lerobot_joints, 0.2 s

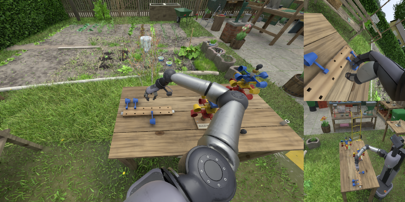R joints 92 79 83 97 -63 -56 -48, 484 -277 147, 2 1 -100, 55 84 2, 22, tips 12 22 104, 20 57 106, 5 56 105, -8 34 55. Torso joints 756. Base. Head -33 50. Camera 115 -45 645, 54 -35 -77, -54 -84 0
{"j1.pos": 91.8, "j2.pos": 78.7, "j3.pos": 83.2, "j4.pos": 96.7, "j5.pos": -63.2, "j6.pos": -56.5, "j7.pos": -48.4, "grip.pos": 27, "thumb_x.pos": 12.3, "thumb_y.pos": 22.4, "thumb_z.pos": 104.1, "index_x.pos": 20.1, "index_y.pos": 56.9, "index_z.pos": 105.6, "middle_x.pos": 5.5, "middle_y.pos": 56.1, "middle_z.pos": 104.9, "ring_x.pos": -8.2, "ring_y.pos": 33.9, "ring_z.pos": 55.5, "t1.pos": 756.4, "forward.pos": 0.0, "left.pos": 0.0, "turn_left.pos": 0.0, "pan.pos": -33.0, "tilt.pos": 49.9}

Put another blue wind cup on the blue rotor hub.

{"j1.pos": 89.1, "j2.pos": 59.9, "j3.pos": 81.8, "j4.pos": 79.3, "j5.pos": -59.2, "j6.pos": -55.7, "j7.pos": -49.0, "grip.pos": 27, "thumb_x.pos": 12.5, "thumb_y.pos": 22.8, "thumb_z.pos": 104.0, "index_x.pos": 20.5, "index_y.pos": 56.8, "index_z.pos": 105.6, "middle_x.pos": 5.5, "middle_y.pos": 56.2, "middle_z.pos": 104.9, "ring_x.pos": -8.2, "ring_y.pos": 33.9, "ring_z.pos": 54.9, "t1.pos": 756.4, "forward.pos": -0.1, "left.pos": -0.2, "turn_left.pos": 0.0, "pan.pos": -32.9, "tilt.pos": 49.9}
